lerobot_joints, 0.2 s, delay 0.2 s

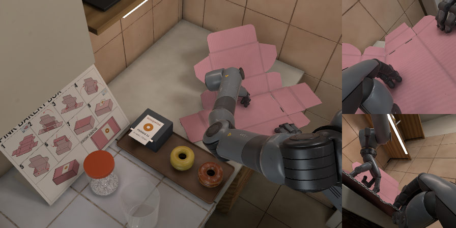R joints -11 25 -58 70 -109 -81 142, 378 -124 904, 88 -16 -45, 43 -11 89, 0, tips 17 40 121, 24 55 123, 6 57 123, -13 57 121. L joints 46 14 -55 60 77 -56 -56, 562 -54 908, 0 -1 -100, 1 100 -1, 74, tips 17 -1 124, 28 -92 125, 6 -90 124, -13 -40 67. Torso joints 850. Base. Camera -93 639 1995, 54 -32 -78, -51 -86 1
{"right_j1.pos": -10.5, "right_j2.pos": 24.5, "right_j3.pos": -57.9, "right_j4.pos": 70.4, "right_j5.pos": -109.4, "right_j6.pos": -80.7, "right_j7.pos": 141.7, "right_grip.pos": 0, "right_thumb_x.pos": 16.8, "right_thumb_y.pos": 39.9, "right_thumb_z.pos": 121.1, "right_index_x.pos": 24.3, "right_index_y.pos": 55.3, "right_index_z.pos": 122.6, "right_middle_x.pos": 5.6, "right_middle_y.pos": 57.4, "right_middle_z.pos": 123.2, "right_ring_x.pos": -13.4, "right_ring_y.pos": 56.8, "right_ring_z.pos": 121.2, "left_j1.pos": 46.2, "left_j2.pos": 14.0, "left_j3.pos": -54.5, "left_j4.pos": 60.2, "left_j5.pos": 77.4, "left_j6.pos": -55.7, "left_j7.pos": -56.5, "left_grip.pos": 77, "left_thumb_x.pos": 16.8, "left_thumb_y.pos": -0.6, "left_thumb_z.pos": 123.8, "left_index_x.pos": 27.7, "left_index_y.pos": -92.1, "left_index_z.pos": 124.8, "left_middle_x.pos": 5.6, "left_middle_y.pos": -90.4, "left_middle_z.pos": 124.4, "left_ring_x.pos": -13.1, "left_ring_y.pos": -40.0, "left_ring_z.pos": 66.8, "t1.pos": 850.3, "forward.pos": 0.0, "left.pos": 0.0, "turn_left.pos": 0.0}

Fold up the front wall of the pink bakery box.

{"right_j1.pos": -11.2, "right_j2.pos": 25.7, "right_j3.pos": -57.5, "right_j4.pos": 73.6, "right_j5.pos": -107.6, "right_j6.pos": -78.0, "right_j7.pos": 139.7, "right_grip.pos": 0, "right_thumb_x.pos": 20.5, "right_thumb_y.pos": 63.1, "right_thumb_z.pos": 110.6, "right_index_x.pos": 23.3, "right_index_y.pos": 43.3, "right_index_z.pos": 117.6, "right_middle_x.pos": 5.6, "right_middle_y.pos": 51.6, "right_middle_z.pos": 120.6, "right_ring_x.pos": -13.4, "right_ring_y.pos": 51.6, "right_ring_z.pos": 119.1, "left_j1.pos": 46.6, "left_j2.pos": 12.4, "left_j3.pos": -54.5, "left_j4.pos": 56.3, "left_j5.pos": 78.4, "left_j6.pos": -55.2, "left_j7.pos": -58.7, "left_grip.pos": 76, "left_thumb_x.pos": 17.8, "left_thumb_y.pos": -5.7, "left_thumb_z.pos": 123.8, "left_index_x.pos": 27.6, "left_index_y.pos": -92.1, "left_index_z.pos": 124.7, "left_middle_x.pos": 5.6, "left_middle_y.pos": -98.7, "left_middle_z.pos": 125.5, "left_ring_x.pos": -13.1, "left_ring_y.pos": -39.9, "left_ring_z.pos": 66.5, "t1.pos": 849.6, "forward.pos": 0.1, "left.pos": 0.0, "turn_left.pos": 0.0}
